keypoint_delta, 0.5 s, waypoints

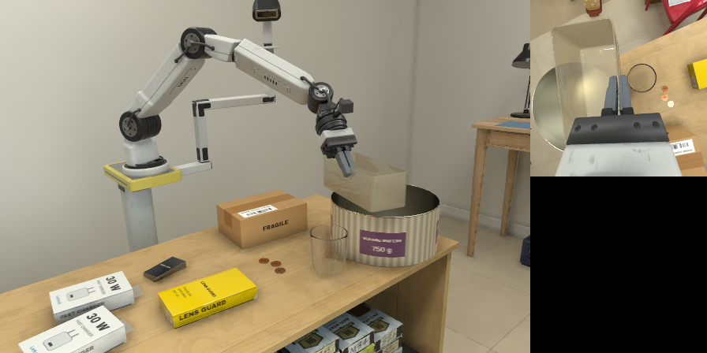R 165 241 831, 23 74 -64, -94 -1 -35, 2. Camera 1339, -1 28 96, 100 5 0

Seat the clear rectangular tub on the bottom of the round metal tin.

R560512548535501527548501520
